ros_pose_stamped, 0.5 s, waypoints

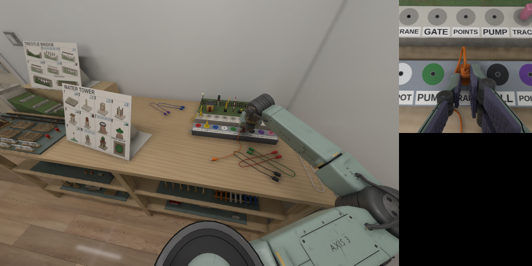R 805 -138 68, 51 0 -86, -1 -100 0, 11. Base. Camera 238 13 532, 72 11 -68, 15 -99 0
pose: {position: {x: 0.8051, y: -0.1385, z: 0.0679}, orientation: {x: -0.964, y: 0.005, z: -0.264, w: 0.001}}
gripper: {position: 0.0107}
base: {forward: 0.0000, left: 0.0000, turn_left: 0.000}

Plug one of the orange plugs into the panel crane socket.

pose: {position: {x: 0.8051, y: -0.1385, z: 0.0679}, orientation: {x: -0.965, y: 0.005, z: -0.264, w: 0.001}}
gripper: {position: 0.0258}
base: {forward: -0.0001, left: -0.0001, turn_left: 0.000}
